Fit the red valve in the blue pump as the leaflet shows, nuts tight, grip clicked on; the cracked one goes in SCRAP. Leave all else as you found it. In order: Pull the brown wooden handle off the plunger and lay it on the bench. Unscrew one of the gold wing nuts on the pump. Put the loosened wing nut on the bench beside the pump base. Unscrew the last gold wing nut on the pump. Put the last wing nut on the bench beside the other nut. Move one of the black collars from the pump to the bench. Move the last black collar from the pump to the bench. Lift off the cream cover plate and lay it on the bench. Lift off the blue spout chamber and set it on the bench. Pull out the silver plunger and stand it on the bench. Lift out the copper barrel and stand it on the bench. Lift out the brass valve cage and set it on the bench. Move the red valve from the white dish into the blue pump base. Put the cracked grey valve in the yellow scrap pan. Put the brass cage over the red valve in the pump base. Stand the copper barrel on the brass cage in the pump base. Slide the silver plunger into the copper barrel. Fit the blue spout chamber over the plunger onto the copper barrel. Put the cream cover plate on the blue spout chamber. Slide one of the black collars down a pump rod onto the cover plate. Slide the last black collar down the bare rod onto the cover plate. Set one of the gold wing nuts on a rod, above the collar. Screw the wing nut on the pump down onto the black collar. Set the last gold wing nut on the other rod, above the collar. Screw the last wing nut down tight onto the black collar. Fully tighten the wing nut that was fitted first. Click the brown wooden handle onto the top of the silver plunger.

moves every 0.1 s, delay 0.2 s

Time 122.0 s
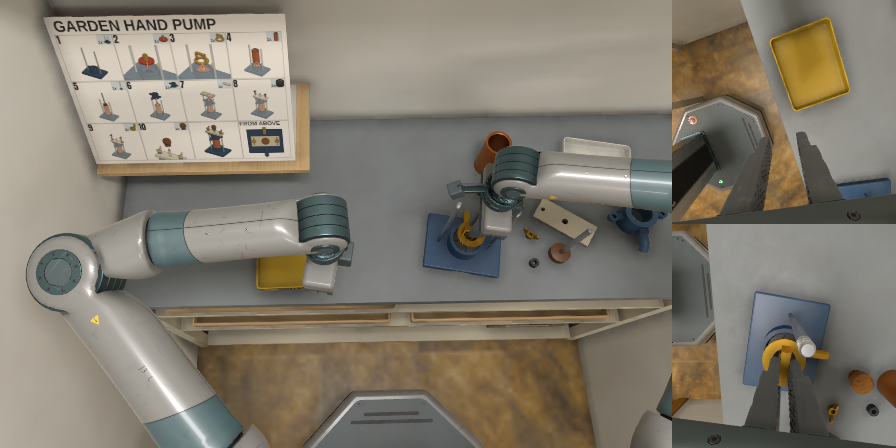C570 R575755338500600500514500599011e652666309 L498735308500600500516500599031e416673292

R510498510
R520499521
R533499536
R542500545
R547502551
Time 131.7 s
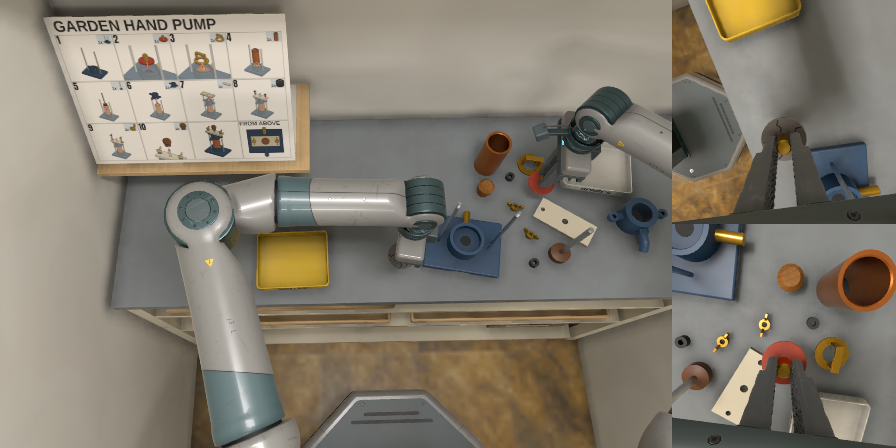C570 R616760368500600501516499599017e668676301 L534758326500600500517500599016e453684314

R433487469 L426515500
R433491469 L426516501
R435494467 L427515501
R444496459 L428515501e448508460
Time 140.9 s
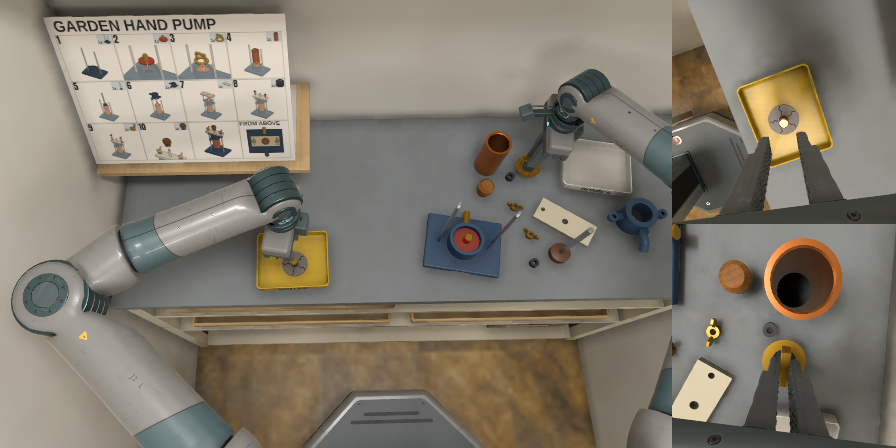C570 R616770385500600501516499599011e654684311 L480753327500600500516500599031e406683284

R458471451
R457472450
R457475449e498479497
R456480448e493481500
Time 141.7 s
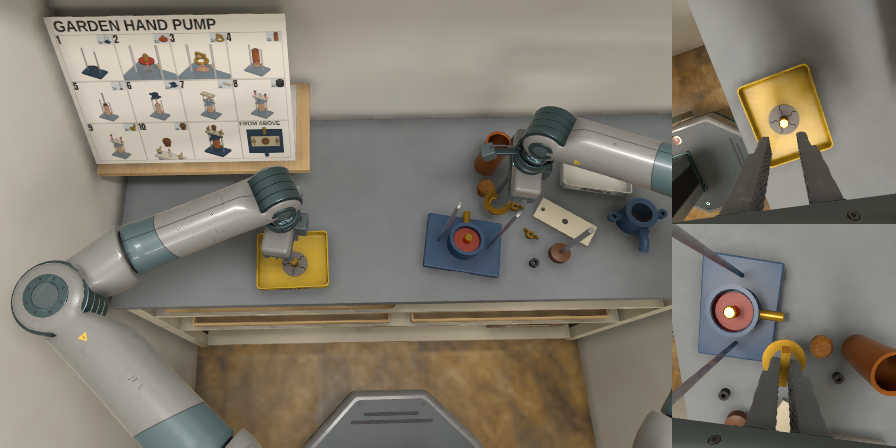C570 R589756354501600501516499599011e658670306 L479753327500600500516500599031e406683284

R467498462
R478498473
R487499484
R495499492
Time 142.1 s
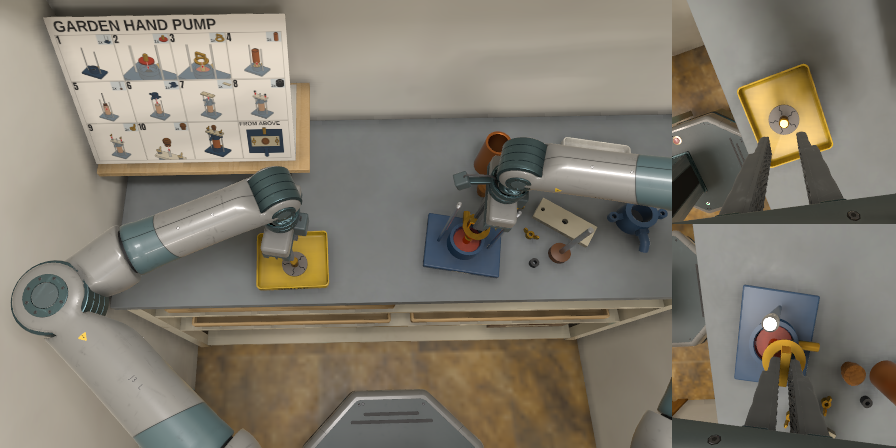C570 R577755341500600500516499599011e654667308 L479753327500600500516500599031e406683284

hold
hold
hold
hold
hold
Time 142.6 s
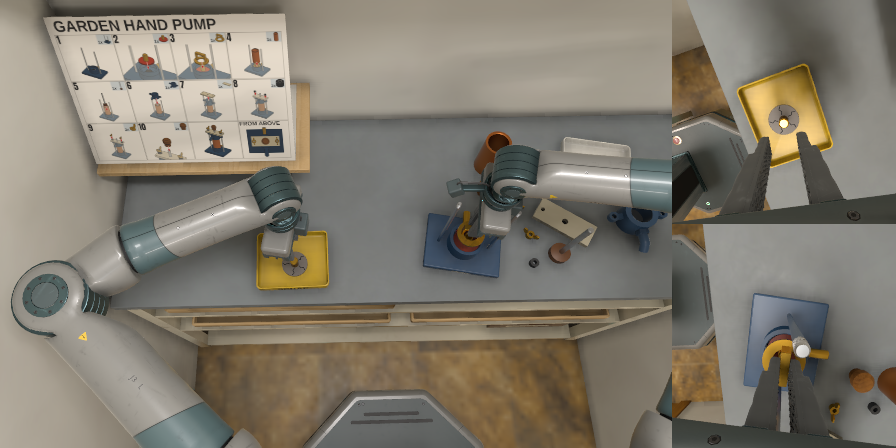C570 R575755338500600500516500599011e652667309 L479753327500600500516500599031e406683284

R501499499
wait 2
R501502499
R501505499
R500512499
R500518499
R500519499
R500517499
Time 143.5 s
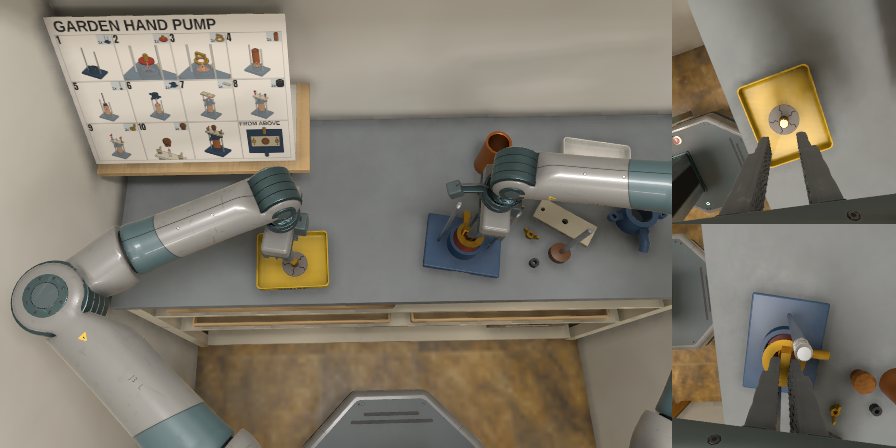C570 R575757338500600500516500599011e652668309 L479753327500600500516500599031e406683284

R501513499e497506503
R501511499
R500510499
R500509499
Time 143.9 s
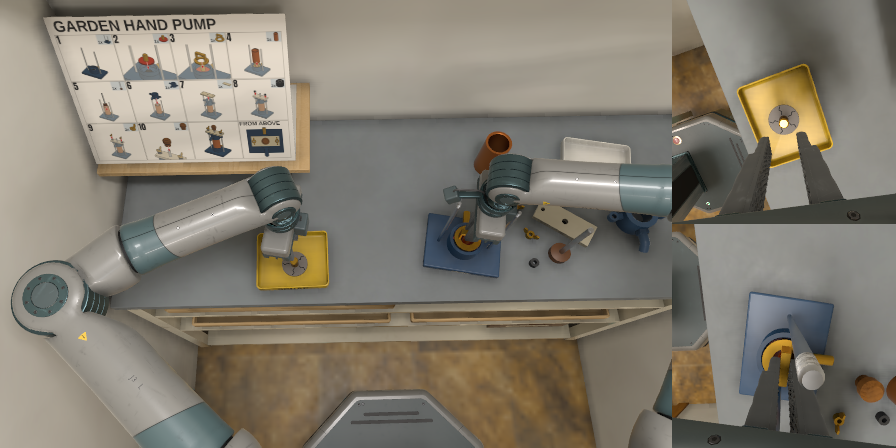C570 R575763338500600500516500599011e652671310 L479753327500600500516500599031e406683284

R500506499
R501503499
hold
hold
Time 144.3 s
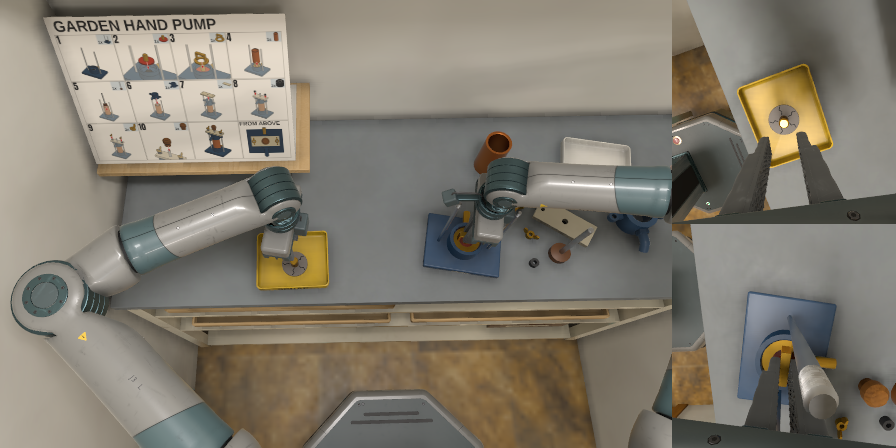C570 R575766338500600500516500599011e651672311 L479753327500600500516500599031e406683284

R501500499500500500517
R501499499
R500497499
R500492499
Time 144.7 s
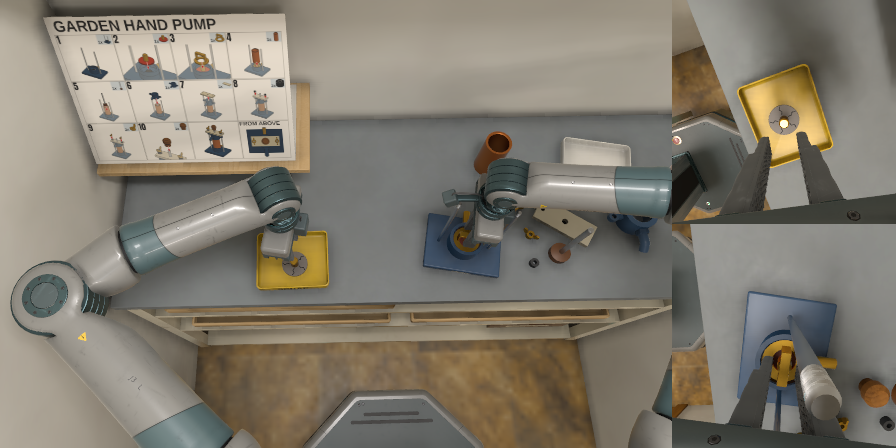C570 R575766338500600500516500599028e651672311 L479753327500600500516500599031e406683284

R500482499
R501471501500501500505
R505467510500506500500
R509470521500511500509
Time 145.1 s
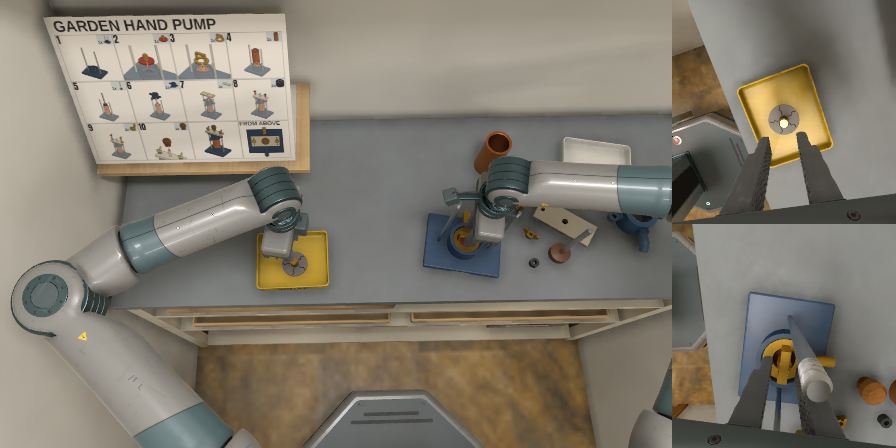C570 R575763338500600500516500599033e651671310 L479753327500600500516500599031e406683284

R514478534500517500500
R517487543500522500508e495498502
R520494549500525500500e492501504
R521497552500526500509
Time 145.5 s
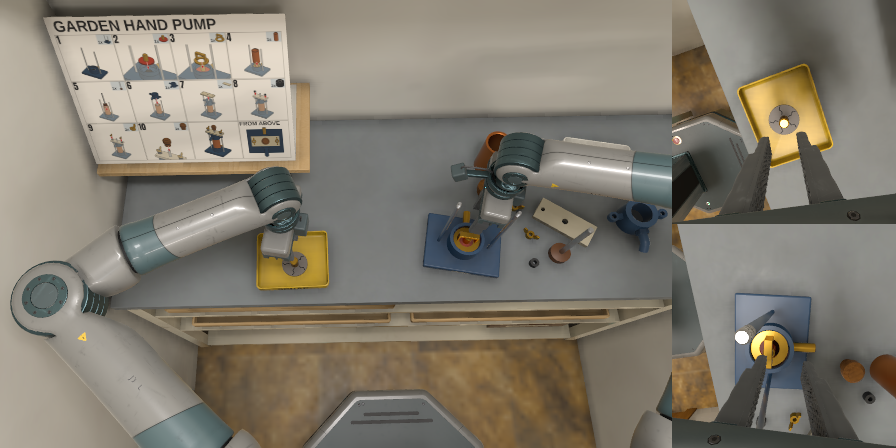C570 R577754345500600500528500596051e652667309 L479753327500600500516500599031e406683284

R521497552501526500500
R521497552501526500508
R521497552501526499500
R521498552501526499509
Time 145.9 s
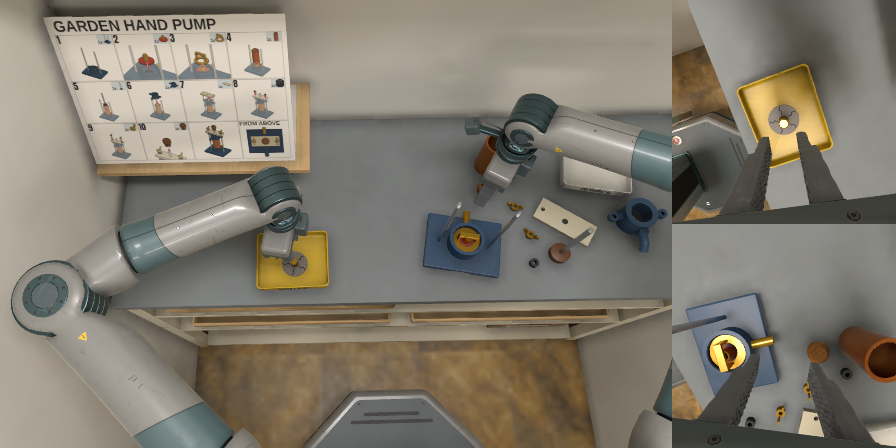C570 R584753362500600499554501584068e650668310 L479753327500600500516500599031e406683284

R520497552501526499500
R519498550501525500504
R517498544501522500500
R514498535501518500500
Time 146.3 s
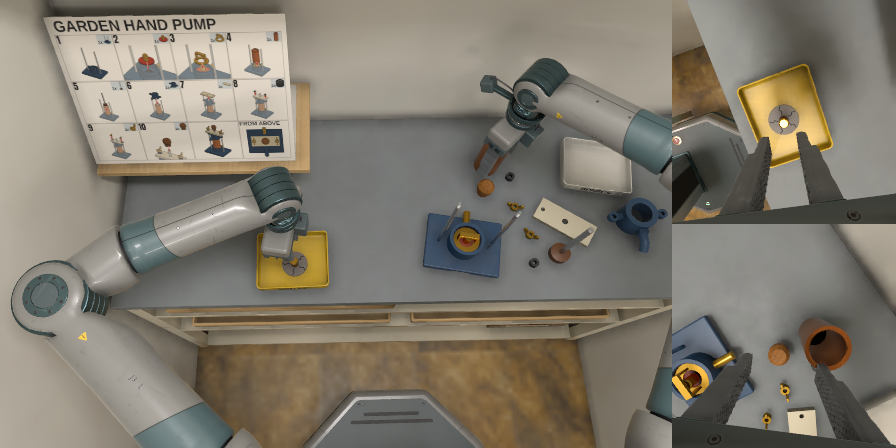C570 R590753378500600499576501565080e645670313 L479753327500600500516500599031e406683284

R509498522
hold
hold
hold
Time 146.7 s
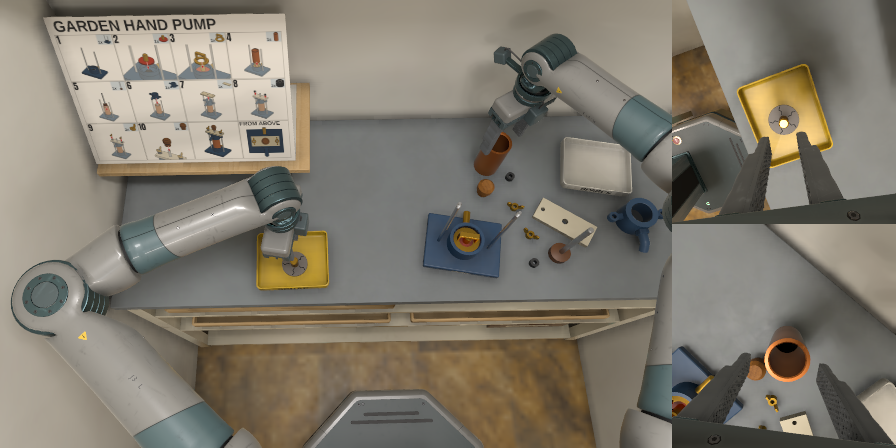C570 R594753389500600499587501550080e638674316 L479753327500600500516500599031e406683284

R501499499
hold
R501501499
R501510499
R501521499
R501530499
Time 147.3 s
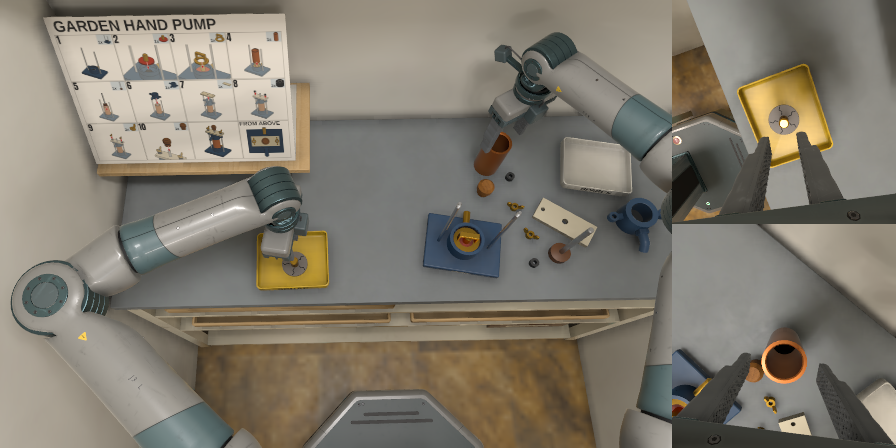C570 R594753390500600500587500550080e637674316 L479753327500600500516500599031e406683284

R500534499
R500529499
R500521498
R501512498501501500500
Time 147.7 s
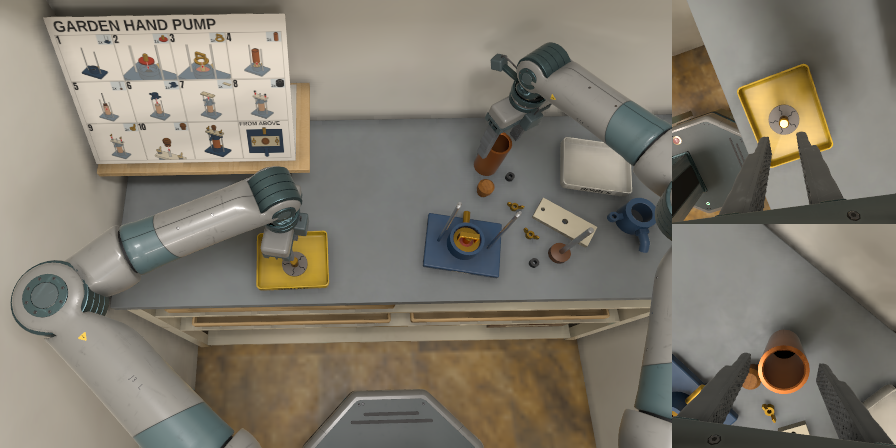C570 R594760390500600499587500550080e637678317 L479753327500600500516500599031e406683284

hold
hold
hold
hold
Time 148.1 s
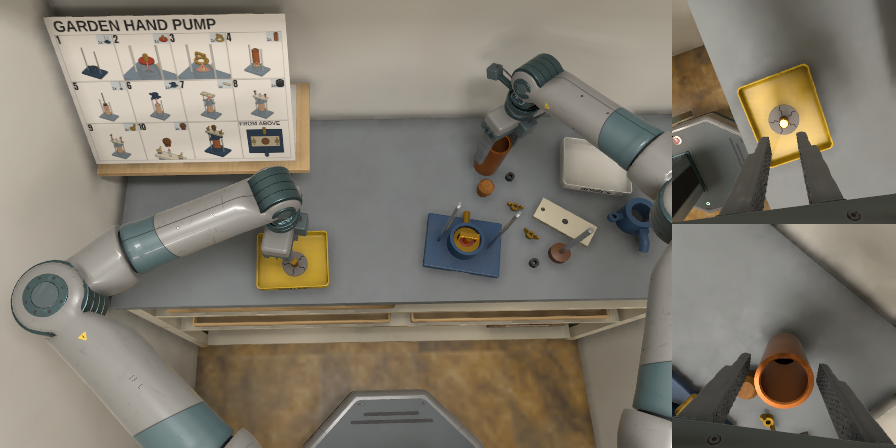C570 R594766390500600500587500549080e637681317 L479753327500600500516500599031e406683284

R500499499500500500467
hold
hold
hold
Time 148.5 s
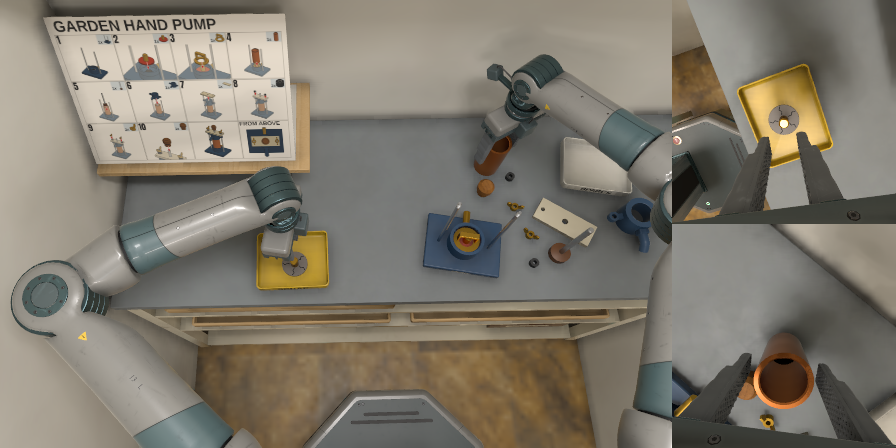C570 R594766390500600500587500549063e637681317 L479753327500600500516500599031e406683284

R500492498500499500500
R500481497500498500500e496488500
R498467492500493500500e501480497
R495455484500487500500
R490456472500482500500
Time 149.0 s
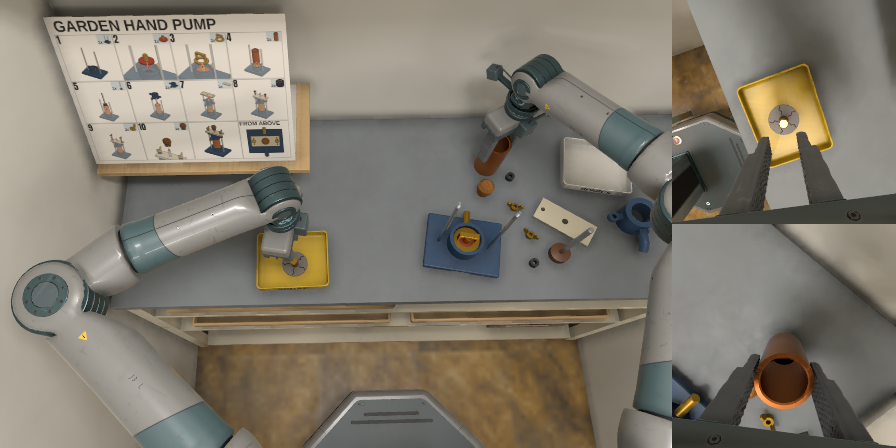C570 R594766390500600500587500550059e637681317 L479753328500600500516500599031e406683284

R486462461500478500500
R483472453500476500500
R482477448500476500500
R481480445500476500500
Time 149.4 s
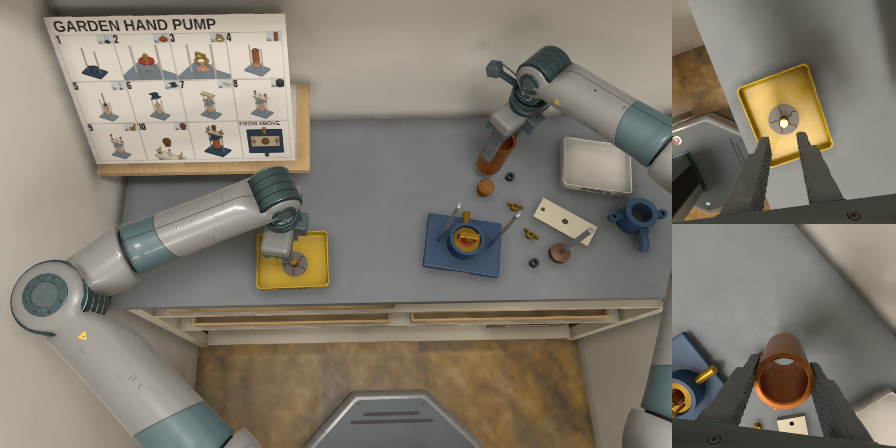C570 R592753383500600500577500563059e641671315 L479753327500600500516500599031e406683284

R480481444499476500500
R480482444499475500500e512486490
R480483444499475500500e509485491
R480486445499476501500
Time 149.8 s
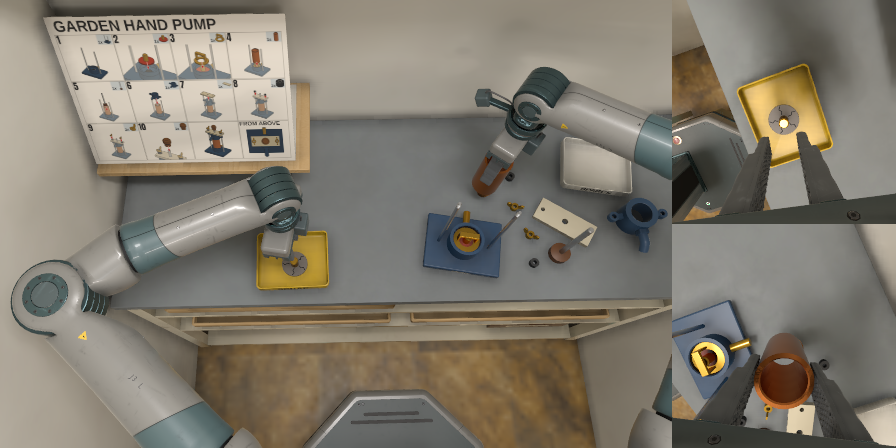C570 R586747367501600501558499581059e649666310 L479753327500600500516500599031e406683284

R480490445499476501500
R482495449499478500500
R484499456500481500500
R489500468500486500500
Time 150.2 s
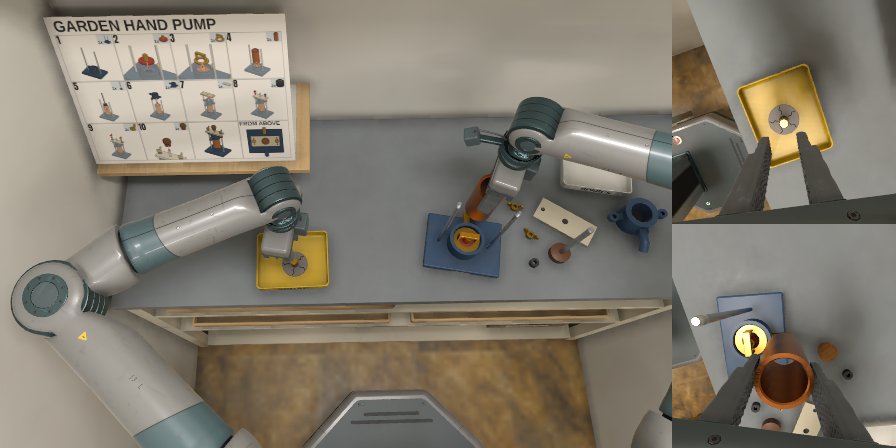C570 R580743350500600501534499594059e652661307 L479753327500600500516500599031e406683284

R493499481
hold
R499498496
hold
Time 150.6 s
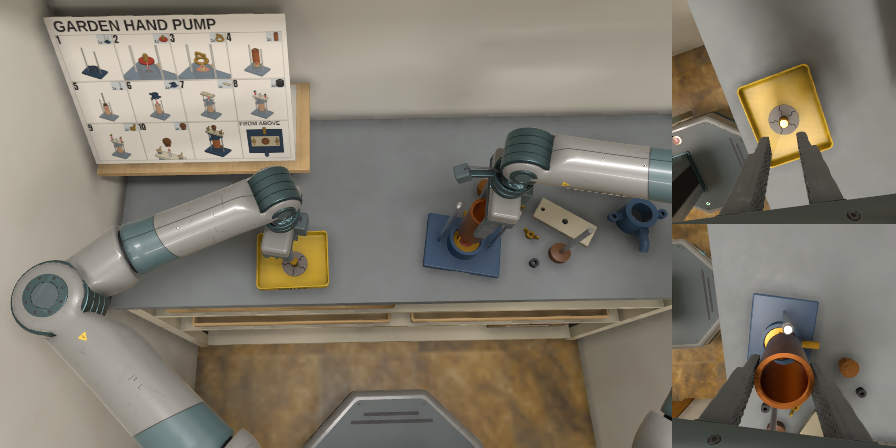C570 R575743339500600501517499598059e653661307 L479753327500600500516500599031e406683284

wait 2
R501499498
R501503498
R501510498
R501516499e498509504
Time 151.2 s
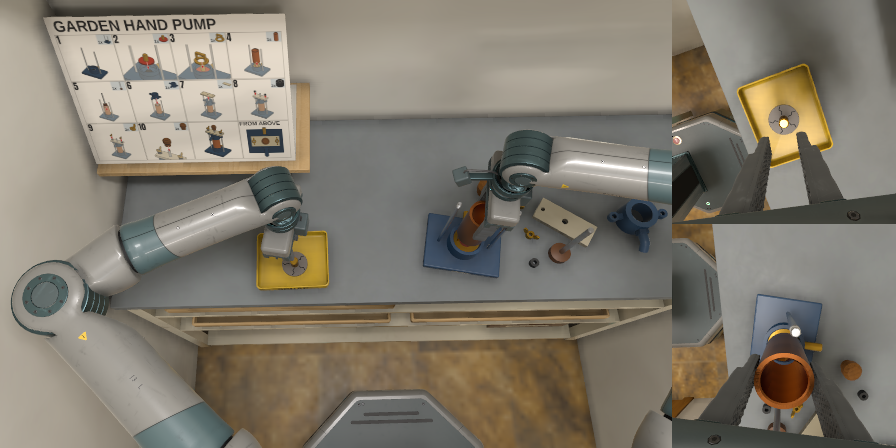C570 R575744338500600500516500599059e653661307 L479753327500600500516500599031e406683284

R501519499e496510505
R501518499e498510504
R501514498e497509504
R500511499e499508503
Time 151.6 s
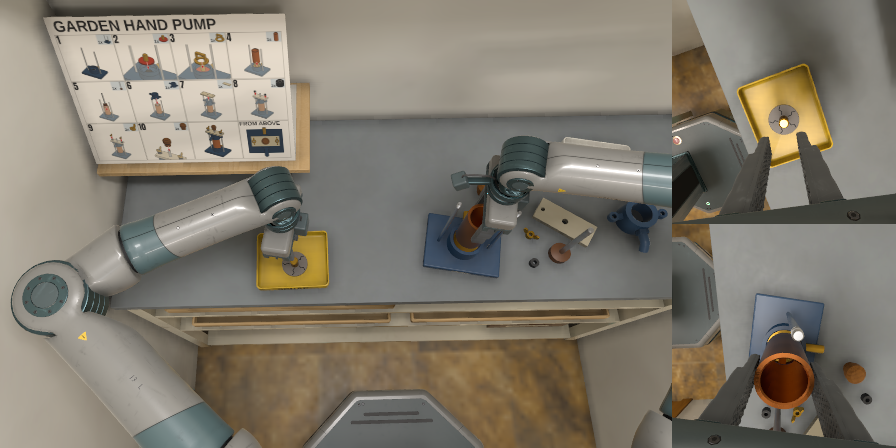C570 R575749338500600500517500599059e653663307 L479753327500600500516500599031e406683284

R500509499e498507503
R500508498e498507503
Re498504502
hold
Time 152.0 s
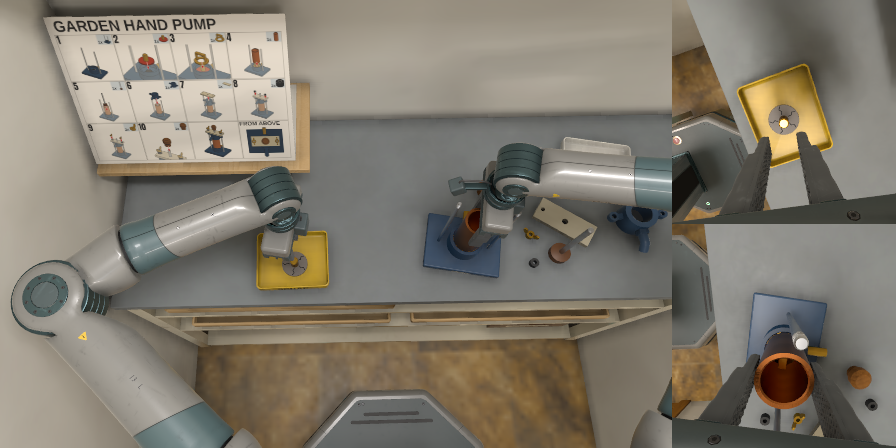C570 R575753338500600500516500599059e652665308 L479753327500600500516500599031e406683284

hold
R501502499
hold
hold
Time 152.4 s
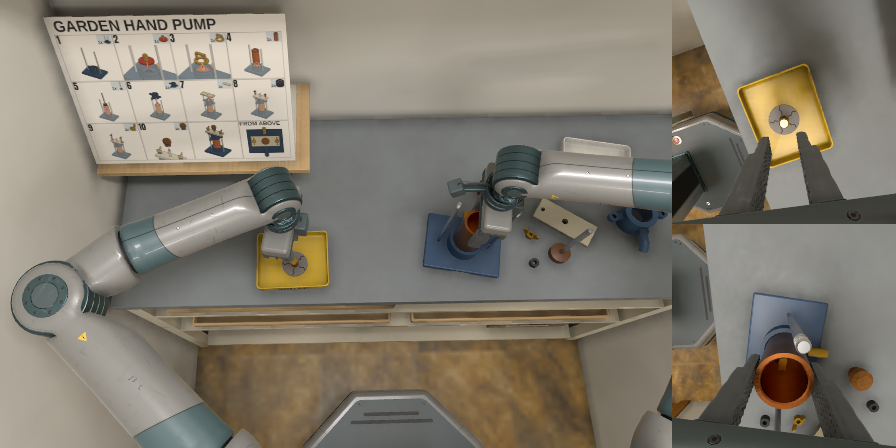C570 R575754338500600501516499599059e652666308 L479753327500600500516500599031e406683284

R501501499500500500522
R501499499
R501497499
R500492499
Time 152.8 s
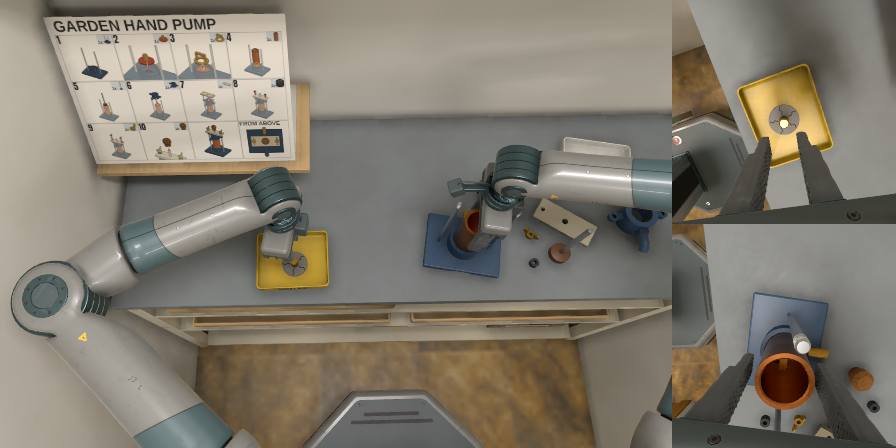C570 R575755338500600500516500599081e652666309 L479753327500600500516500599031e406683284

R500482498
R501470498
R503459499
R507451499500501500489
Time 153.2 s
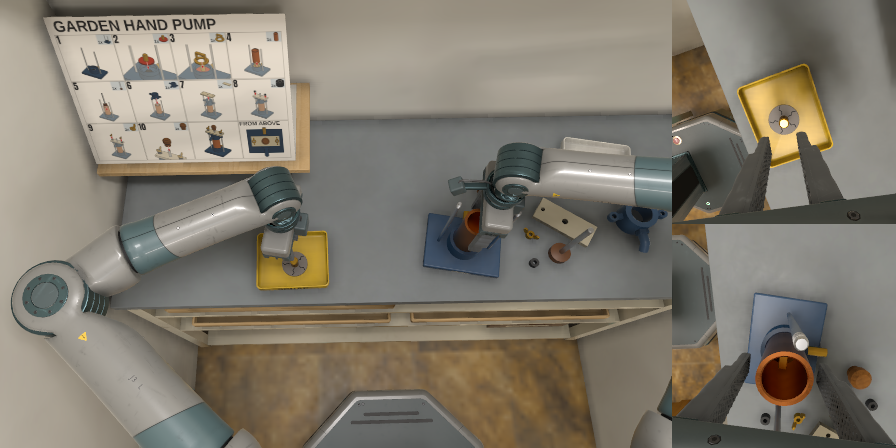C570 R575752338500600500516500599081e652665308 L479753327500600500516500599031e406683284

R516444498500503500500e512474484
R526441496500505500489e519472478
R540446495500506500500e529477472
R552458494500506500491e538487469
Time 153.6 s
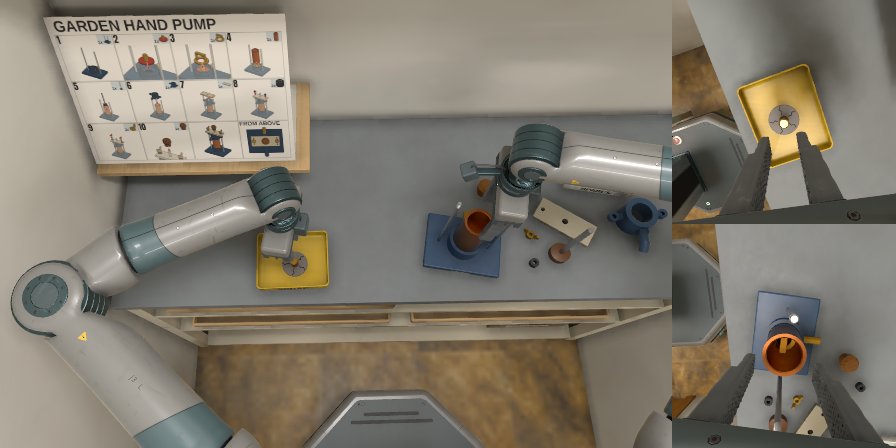C570 R578737338500600500518500598061e655658305 L479753327500600500516500599031e406683284

R562480493499506500500e546501467
R567500493499507500492e548512467
R570516492499507500500e549521467
R570524492500507499492e547525466
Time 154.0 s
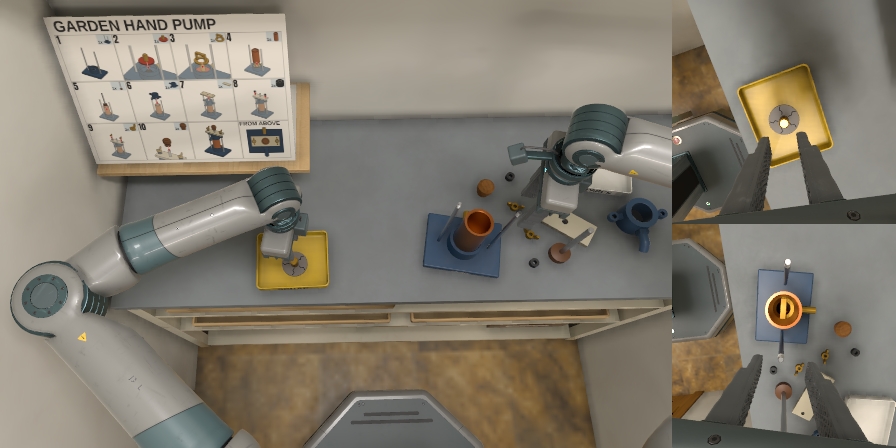C570 R594725336500600500525500597044e666653295 L479753327500600500516500599031e406683284

R568527492500506499500e544526466
R565528492500506499496e539527467
R555523494500505499500e532523471
R543518495e524519477
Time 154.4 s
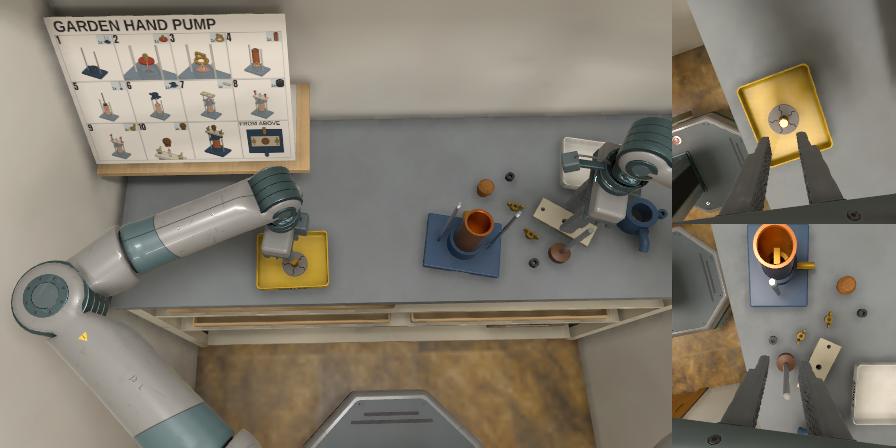C570 R616732334500600500532500595032e682660284 L480753327500600500516500599031e406683284

R527511496500502500500e513510486
Re506506494
hold
R501500499
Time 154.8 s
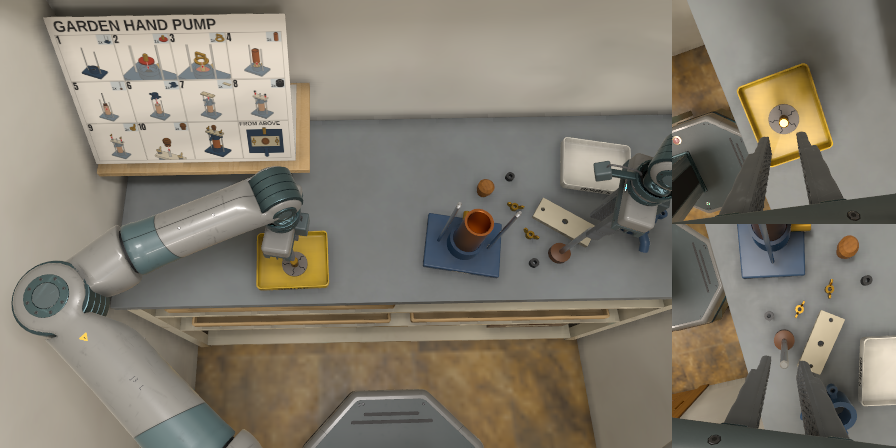C570 R629738333500600500535500594032e691666275 L480753327500600500516500599031e406683284

hold
hold
R500510499
R500521498
R500532498
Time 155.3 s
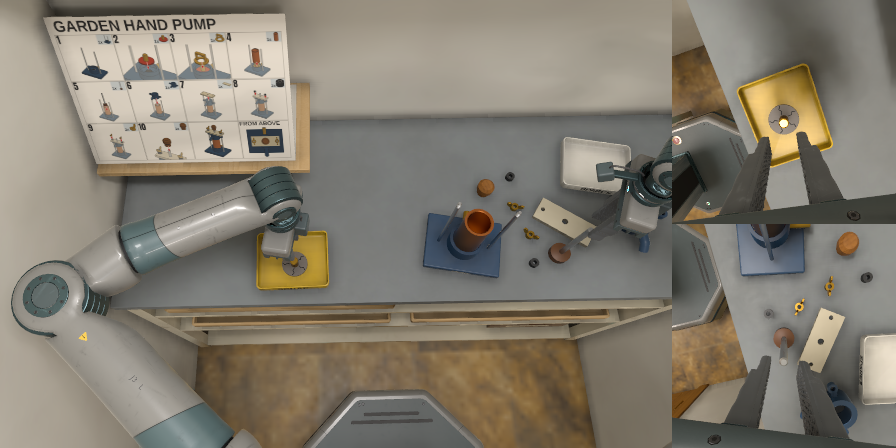C570 R630738333500600500535500593032e692667274 L480753327500600500516500599031e406683284

R499536499
R499531499
R499523499e498507505
R500513498
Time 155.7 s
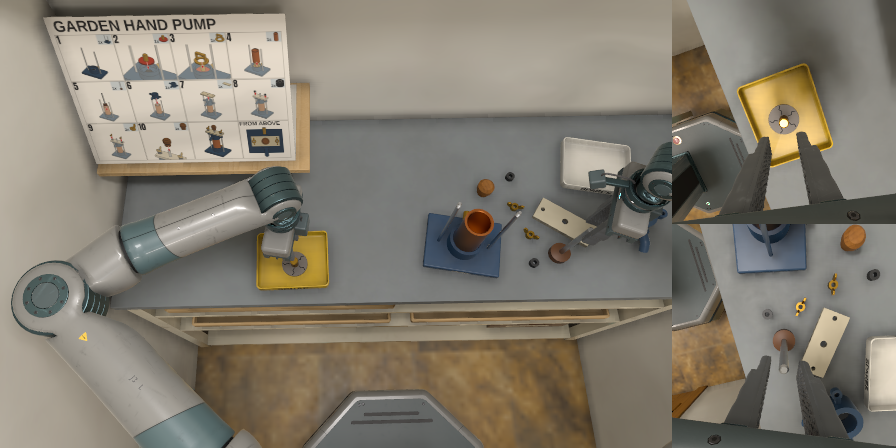C570 R630746333500600500536500593032e692670275 L480753327500600500516500599031e406683284

hold
hold
hold
hold
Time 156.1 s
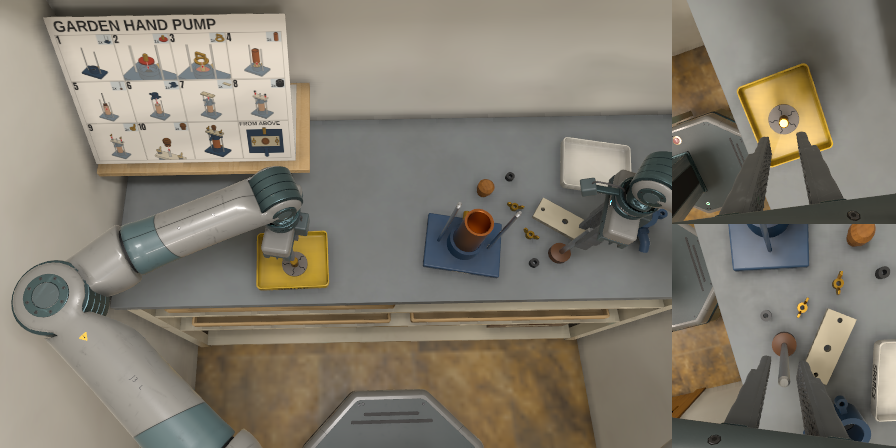C570 R630753333500600500535500593032e692672276 L480753327500600500516500599031e406683284

R499499499500500499468
hold
hold
R500499499
R497492500500501500500
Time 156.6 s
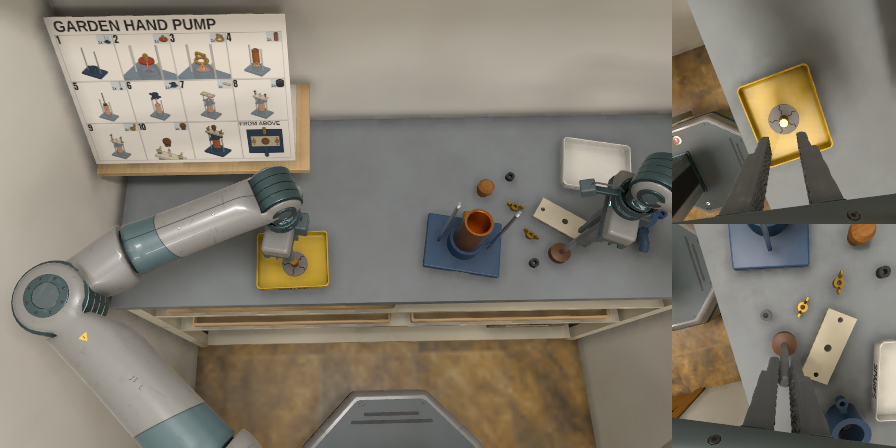C570 R630753333500600500535500594012e692672276 L480753327500600500516500599031e406683284

R492481502
R481467506500502500500
R467458511501504500500
R455452515501505500500e468472529
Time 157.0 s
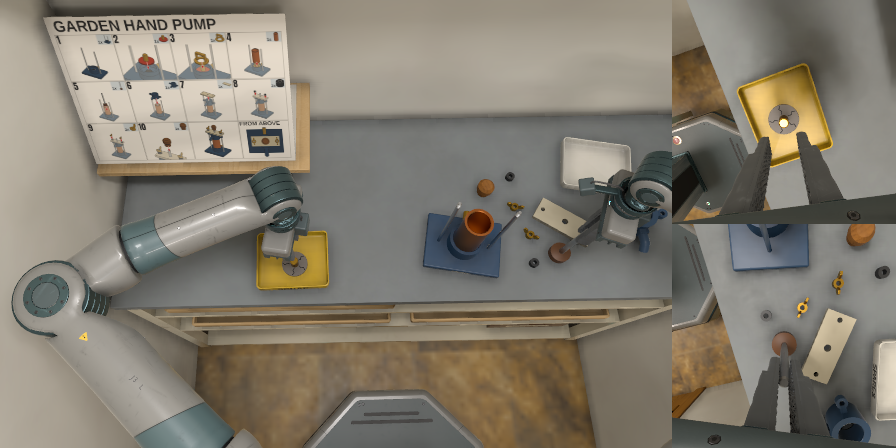C570 R629751333500600500536500593012e691671277 L480753327500600500516500599031e406683284

R448450518501505500500e461467532
R446449519500505500500e456466533
R446449518500506500500e454467531
R446449518500506500500e452468529
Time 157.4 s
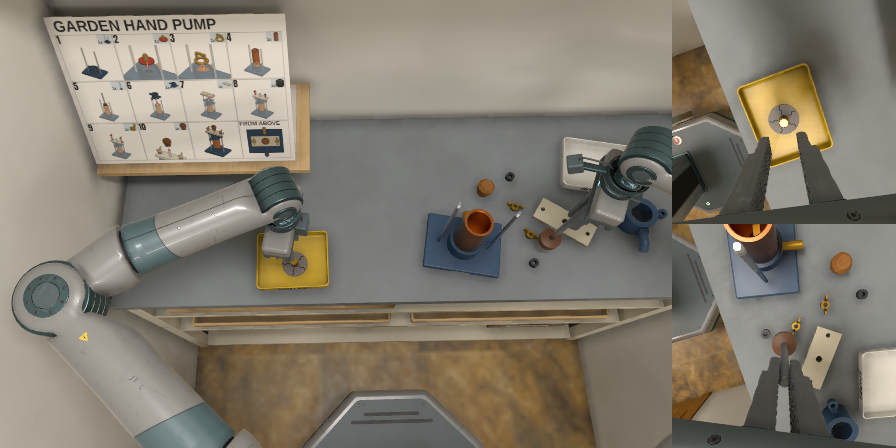C570 R617738337500600500540500592012e683663284 L480753327500600500516500599031e406683284

R446450518501506500500e450469527
R444453519501506500500e448472526
R441458520501506500500e444475526
R442468510501506501500e449479522
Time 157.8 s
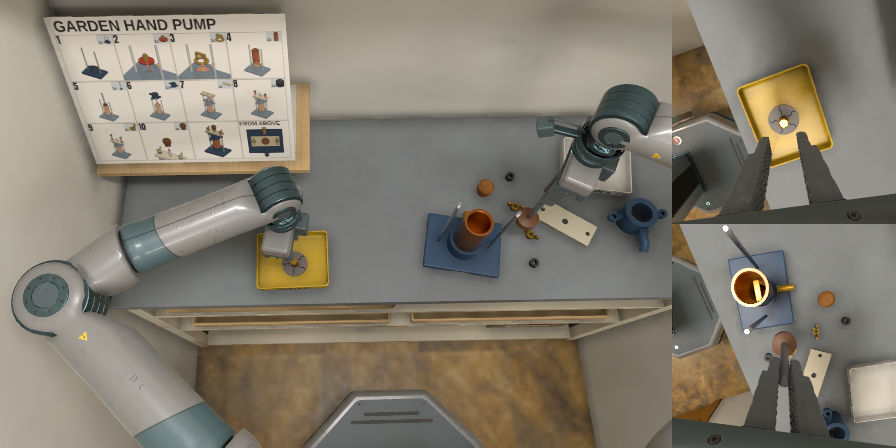C570 R600722344501600499546500589012e668653293 L480753327500600500516500599031e406683284

R447480493501506501500e460483515
R459490476501505500500e476486506
R474496466500504500500e489490500
R487498469500503500500
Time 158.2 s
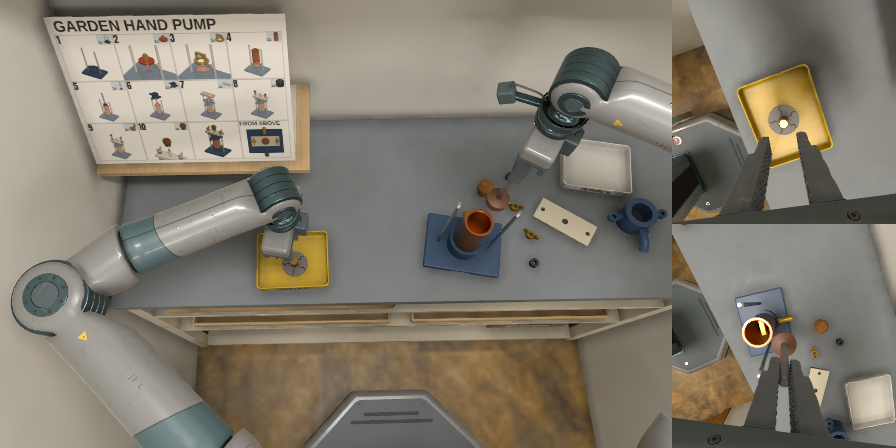C570 R582711348500600500552500585012e653645300 L479753328500600500516500599031e406683284

R495498480
R499499490
R500499496
hold
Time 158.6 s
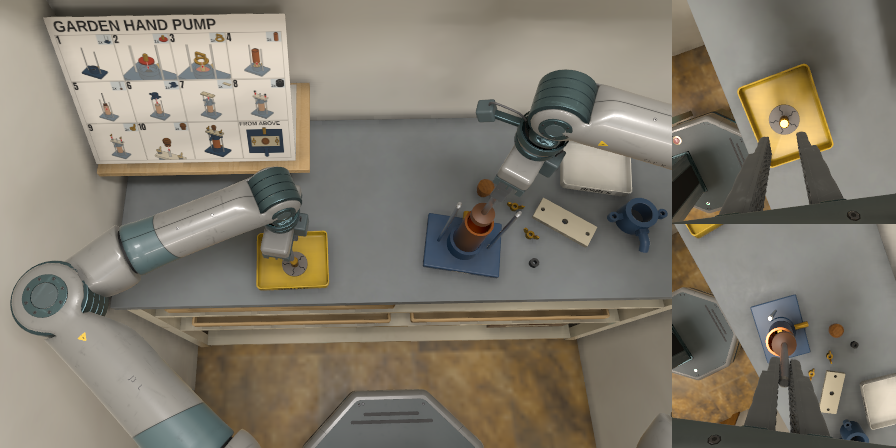C570 R575710339501600501555499583012e650642299 L479753327500600500516500599031e406683284

hold
hold
R501500498
R501502498
R501505498
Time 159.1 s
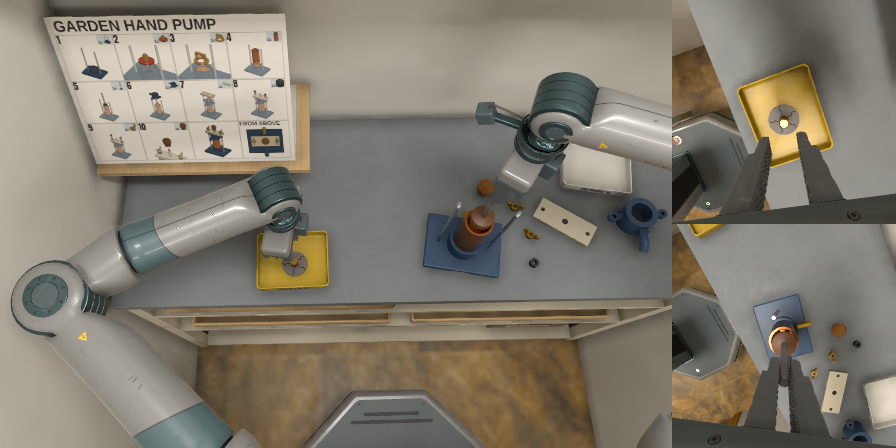C570 R575710338501600500555500583012e651642299 L479753327500600500516500599031e406683284

R501506498
R501506498
R500506498
R500506498
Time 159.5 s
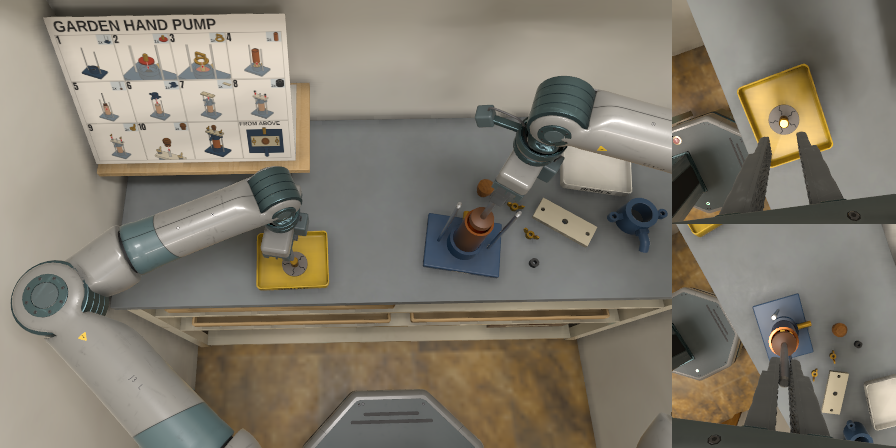C570 R575712338501600500555500583012e651642299 L479753327500600500516500599031e406683284

R500507499
R501505499
R501503499
hold
